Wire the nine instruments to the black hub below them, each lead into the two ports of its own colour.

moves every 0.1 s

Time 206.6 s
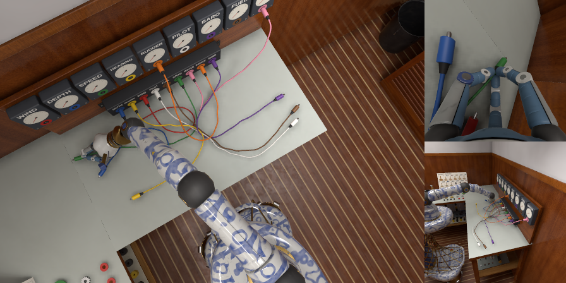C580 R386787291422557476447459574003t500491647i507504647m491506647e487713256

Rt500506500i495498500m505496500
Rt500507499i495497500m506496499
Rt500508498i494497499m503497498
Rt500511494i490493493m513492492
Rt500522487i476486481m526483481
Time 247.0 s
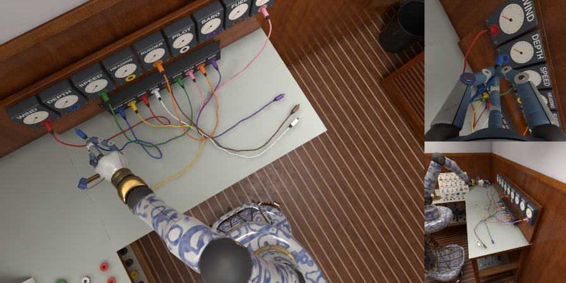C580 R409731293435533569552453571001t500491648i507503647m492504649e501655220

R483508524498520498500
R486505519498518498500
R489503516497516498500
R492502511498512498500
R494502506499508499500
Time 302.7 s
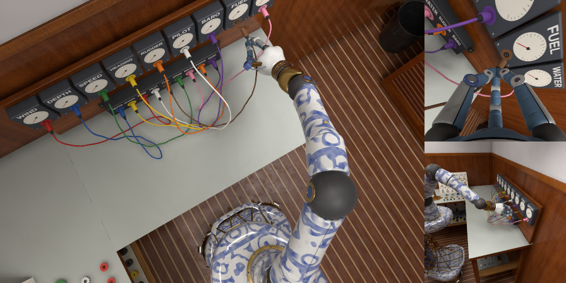C580 R527734370453545576561455565000t500494649i504504649m493505649e557663252

R494500510499498500500t500514493i486490491m514491491
R497500505t500511495i489492494m510493494
hold
Ri489492493
hold
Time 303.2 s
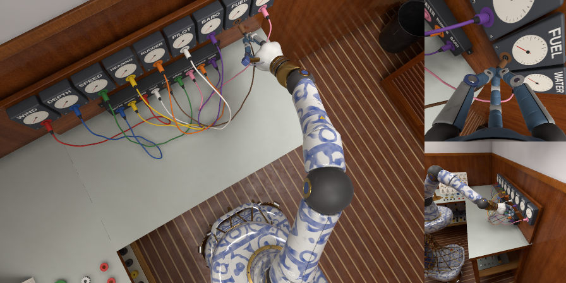C580 R526734372452546575560455566000t500494649i504504649m493505649e556665254

hold
hold
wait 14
R499500502498498499500
R499501504496496498500
R499501504497497498500
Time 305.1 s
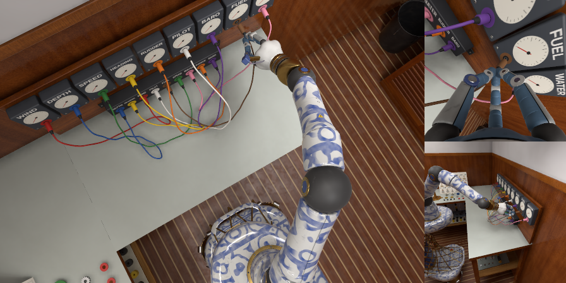C580 R526734373450548572558456569000t500494649i504504649m493505649e555666255

R499500503
R499499502
R499499503
R498500504
R498500503
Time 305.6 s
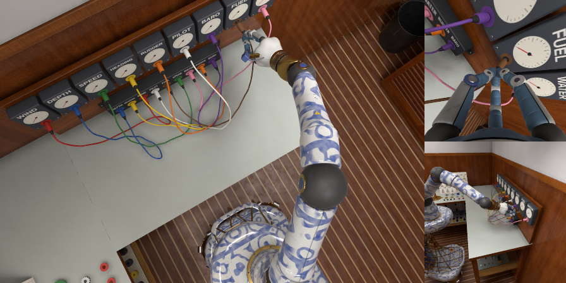C580 R526734375450549571557456570000t500494649i504504649m493505649e554667256

R498500502
Rt500512494i488491492m512492493
Rt500513493i487490491m514491492
Rt500515492i485490489m515490490
Rt500516491i484489488m516490489
R498500501501500500500t500521488i478485483m522486484
R498501501505501503500t500532476i464478464m536478466
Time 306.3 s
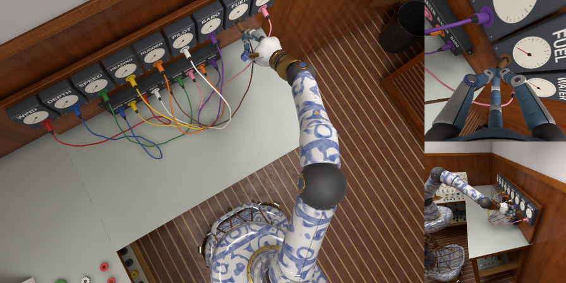C580 R525734375450549572557456570000t500494649i504504649m493505649e554667256

R498502500510502506500t500543461i455472440m545473443
R498503500513502507500t500543460i455472437m546472440
R498504501514503507500t500542461i455471438m545473441
R498503502514503507500t500540464i456472443m544474445
R497503502513503507500t500541463i456472441m545474444
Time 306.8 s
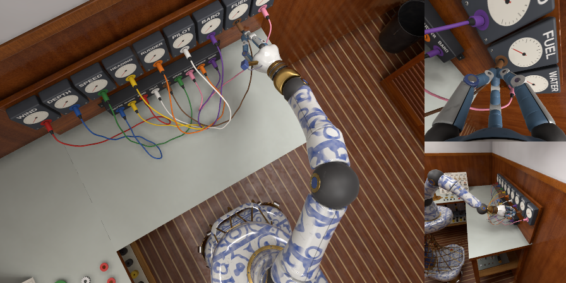C580 R525735375450527582565450557000t500496648i503504648m493504648e561670257

R497503503514503508500t500541462i456472440m545474443
R496503503513503507500i455472439m545474442
R496503505509502504500t500542461i455471438m546474441
R494502506504501502500
R494500507
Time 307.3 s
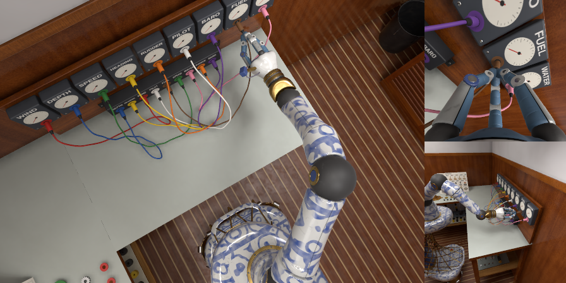C580 R525736375452509587572447545000t500496648i503504648m493504648e562675261

R493499508
R494500508
R493500508
hold
hold
